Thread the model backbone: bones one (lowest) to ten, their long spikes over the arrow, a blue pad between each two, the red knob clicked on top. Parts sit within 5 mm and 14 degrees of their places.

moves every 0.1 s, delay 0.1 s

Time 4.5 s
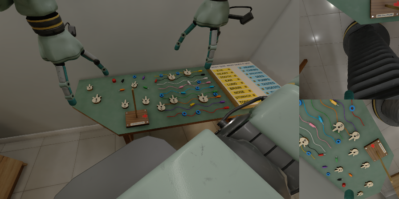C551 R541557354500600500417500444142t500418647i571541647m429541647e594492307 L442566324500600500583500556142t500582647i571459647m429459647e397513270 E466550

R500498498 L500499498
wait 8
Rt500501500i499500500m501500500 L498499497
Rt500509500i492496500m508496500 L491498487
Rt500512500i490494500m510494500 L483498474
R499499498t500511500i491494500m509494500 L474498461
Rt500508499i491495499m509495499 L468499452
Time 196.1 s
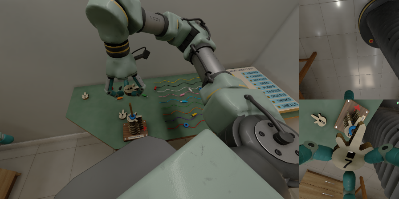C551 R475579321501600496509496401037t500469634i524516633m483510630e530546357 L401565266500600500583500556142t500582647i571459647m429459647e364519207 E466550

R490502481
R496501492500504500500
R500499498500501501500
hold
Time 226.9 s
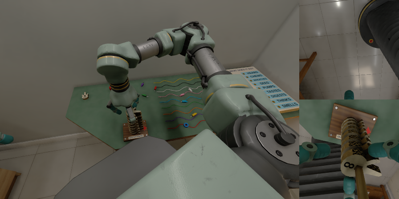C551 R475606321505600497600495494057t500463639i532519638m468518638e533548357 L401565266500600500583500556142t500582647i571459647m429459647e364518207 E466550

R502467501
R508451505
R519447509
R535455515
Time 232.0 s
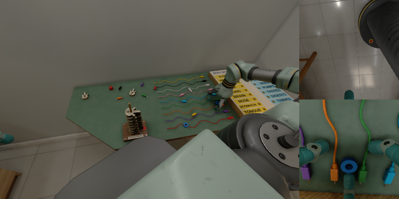C551 R597647366500600500526500597063t500458646i534519646m466519646e621558307 L401565266500600500583500556142t500582647i571459647m429459647e364519208 E466550

R500503499t500507499i492495498m508495498
R500504499t500506499i493496498m507496498
R500505500t500505498i496498498m504498498
R501506500
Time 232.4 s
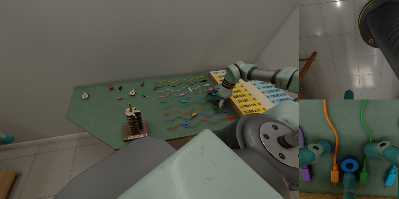C550 R597647366500600499526501597048t500463644i526515643m474515643e620558308 L401565266500600500583500556142t500582647i571459647m429459647e364519208 E466550

R501506501i499500499m501499499
Rt500504498i500500498m501499498
hold
R501500500500500500500
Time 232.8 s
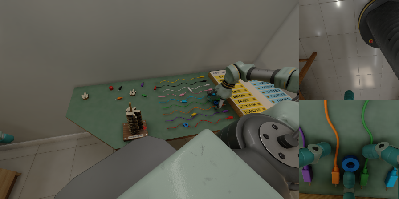C550 R597648366499600498526502597045t500464642i525514641m476514641e620558309 L401565266500600500583500556142t500582647i571459647m429459647e364519208 E466550

Rt500505498i499500498m500500498
hold
Rm500500498
Rt500501499i500500499
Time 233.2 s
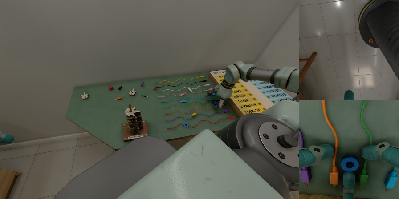C551 R597648366499600498526502597041t500469640i524514639m476514639e620557308 L401565266500600500583500556142t500582647i571459647m429459647e363518207 E466550

Rm501500499
Rt500500499i500499499m501500499
Rt500495498i506503497m494504497
Rt500494499i508505500m492505500
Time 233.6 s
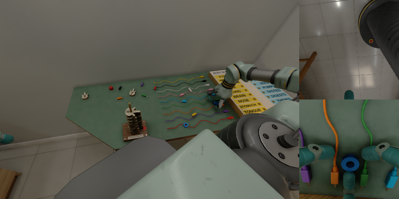C551 R597648366499600498526502597040t500469639i524514638m477514637e620557308 L401565266500600500583500556142t500582647i571459647m429459647e364519207 E466550

R499499499501500500500t500496499m492504501
R499500499502501500500t500500498i502501499m498501499
hold
R500501499502500499500t500502496i498499496m502499496
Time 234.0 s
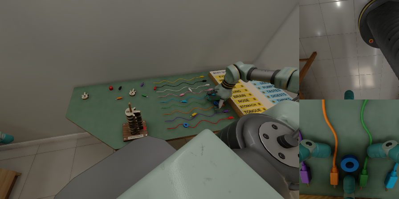C551 R597649366499600499527501596053t500465637i530518637m470517637e620558307 L401565266500600500583500556142t500582647i571459647m429459647e364519207 E466550

R500502499t500503497i499499500m501499500
R500503499t500505497i496498499m504497499
R500501499500500500500t500501500i500500499m501500500
Rt500500502i497498498m503498498
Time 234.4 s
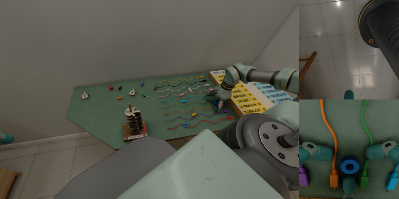C551 R597650366500600501526499596046t500470633i528516635m473515635e620558308 L401565266500600500583500556142t500582647i571459647m429459647e364519207 E466550

Rt500501501i495497497m505497497
Rt500503499m505497497
Rt500505496i493496496m507496496
Rt500500499i502501501m497502501
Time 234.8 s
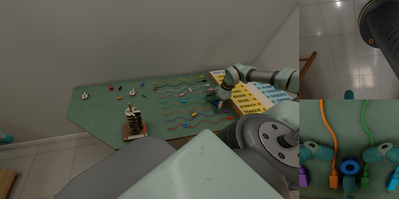C551 R597650366500600501526499596038t500471633i523513632m477513632e620558308 L401565266500600500583500556142t500582647i571459647m429459647e364519207 E466550

Rt500501500i502501501m498501501
Rm497502502
Rt500501500i499500500m501500500
Rt500503499i496498499m504498499
Rt500501500i499500500m501500500
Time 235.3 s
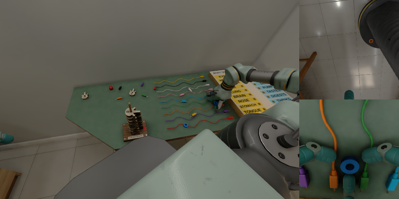C551 R597650366500600501526499596038t500473632i523514632m477514632e620558308 L401565266500600500583500556142t500582647i571459647m429459647e364519207 E466550

Rt500503499i498498499m503498499
Rt500499500i500500501m500500501
Rt500501499i497498499m502498499
Rt500501501i499499501m501499501
Rt500501500i499499499m502499499
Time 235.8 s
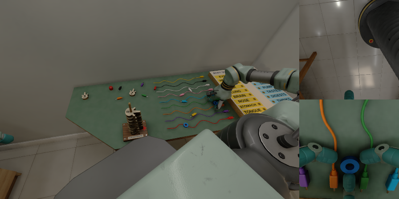C551 R597650366500600501526499596032t500474632i521512632m479512632e620558308 L401565266500600500583500556142t500582647i571459647m429459647e364519207 E466550

Rt500502501i500500501m500500501
Rt500501500i498499500m502499500
Rt500502501i499500501m501499501
Rt500505500i496498500m504498500
Ri496498500m504498500
